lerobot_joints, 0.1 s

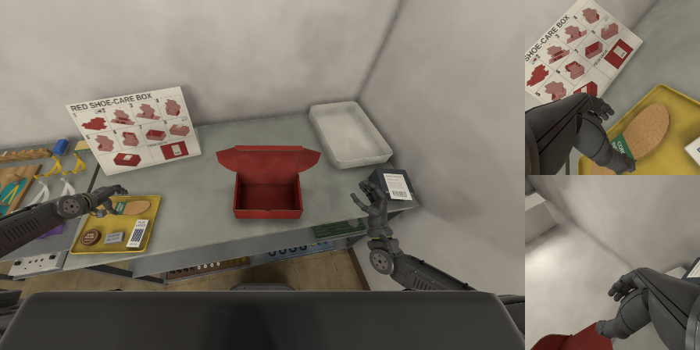R joints -21 56 -31 101 64 58 64, 404 -291 215, 67 71 22, 67 -70 22, 40, tips 12 13 105, 17 66 105, 3 66 105, -11 66 102, -23 67 92. L joints 13 76 -52 75 98 -11 -18, 437 533 63, 5 0 -100, -100 1 -5, 69, tips 12 1 105, 18 -80 105, 3 -80 105, -11 -81 102, -23 -81 89. Torso joints 854. Base. Head 0 56. Camera 123 1 713, 56 0 -83, 0 -100 0
{"right_j1.pos": -20.7, "right_j2.pos": 55.7, "right_j3.pos": -30.9, "right_j4.pos": 101.3, "right_j5.pos": 64.1, "right_j6.pos": 58.5, "right_j7.pos": 64.0, "right_grip.pos": 50, "right_thumb_x.pos": 12.2, "right_thumb_y.pos": 13.1, "right_thumb_z.pos": 104.7, "right_index_x.pos": 17.5, "right_index_y.pos": 65.7, "right_index_z.pos": 105.2, "right_middle_x.pos": 3.4, "right_middle_y.pos": 65.9, "right_middle_z.pos": 105.4, "right_ring_x.pos": -10.5, "right_ring_y.pos": 66.1, "right_ring_z.pos": 102.4, "right_little_x.pos": -23.4, "right_little_y.pos": 67.4, "right_little_z.pos": 92.1, "left_j1.pos": 13.5, "left_j2.pos": 75.5, "left_j3.pos": -51.7, "left_j4.pos": 75.5, "left_j5.pos": 98.2, "left_j6.pos": -11.0, "left_j7.pos": -18.0, "left_grip.pos": 85, "left_thumb_x.pos": 12.4, "left_thumb_y.pos": 1.4, "left_thumb_z.pos": 104.5, "left_index_x.pos": 17.7, "left_index_y.pos": -79.8, "left_index_z.pos": 105.2, "left_middle_x.pos": 3.0, "left_middle_y.pos": -80.0, "left_middle_z.pos": 105.2, "left_ring_x.pos": -10.6, "left_ring_y.pos": -80.6, "left_ring_z.pos": 102.3, "left_little_x.pos": -23.4, "left_little_y.pos": -80.8, "left_little_z.pos": 89.5, "t1.pos": 854.5, "forward.pos": 0.0, "left.pos": 0.0, "turn_left.pos": 0.0, "pan.pos": 0.0, "tilt.pos": 56.0}

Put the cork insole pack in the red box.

{"right_j1.pos": -20.7, "right_j2.pos": 55.7, "right_j3.pos": -30.9, "right_j4.pos": 101.3, "right_j5.pos": 64.1, "right_j6.pos": 58.5, "right_j7.pos": 64.0, "right_grip.pos": 50, "right_thumb_x.pos": 12.3, "right_thumb_y.pos": 12.8, "right_thumb_z.pos": 104.7, "right_index_x.pos": 17.4, "right_index_y.pos": 65.9, "right_index_z.pos": 105.2, "right_middle_x.pos": 3.4, "right_middle_y.pos": 65.8, "right_middle_z.pos": 105.7, "right_ring_x.pos": -10.5, "right_ring_y.pos": 65.9, "right_ring_z.pos": 102.4, "right_little_x.pos": -23.6, "right_little_y.pos": 67.9, "right_little_z.pos": 92.1, "left_j1.pos": 13.1, "left_j2.pos": 69.5, "left_j3.pos": -48.9, "left_j4.pos": 68.3, "left_j5.pos": 102.6, "left_j6.pos": -14.2, "left_j7.pos": -27.7, "left_grip.pos": 86, "left_thumb_x.pos": 12.6, "left_thumb_y.pos": 1.2, "left_thumb_z.pos": 104.5, "left_index_x.pos": 17.4, "left_index_y.pos": -79.9, "left_index_z.pos": 105.0, "left_middle_x.pos": 3.1, "left_middle_y.pos": -79.5, "left_middle_z.pos": 105.2, "left_ring_x.pos": -10.5, "left_ring_y.pos": -80.8, "left_ring_z.pos": 102.3, "left_little_x.pos": -23.3, "left_little_y.pos": -80.8, "left_little_z.pos": 89.6, "t1.pos": 854.5, "forward.pos": 0.0, "left.pos": -0.2, "turn_left.pos": 0.0, "pan.pos": 0.1, "tilt.pos": 55.9}
